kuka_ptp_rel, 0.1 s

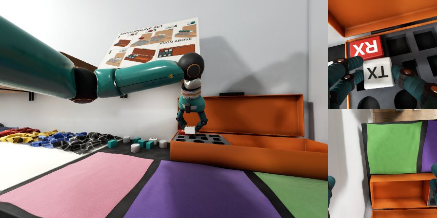R joints 159 -5 90 107 53 108 13, 394 -318 341, 0 0 -100, 0 100 0, 126, tips 0 -75 146, 12 74 147, -12 74 147. L joints 105 42 -60 101 -134 92 -31, 631 28 114, 63 -1 -78, -23 -96 -17, 36, tips 0 21 148, 12 -34 147, -12 -31 151. Torso joints 348. Base. Head 15 0. Camera 178 23 182, 97 26 0, 26 -97 0

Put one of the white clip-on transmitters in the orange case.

L: PTP_REL {A1 1.13, A2 -2.64, A3 -0.57, A4 -3.25, A5 -0.36, A6 -0.14, A7 0.06}
L: GRIP(21.0)
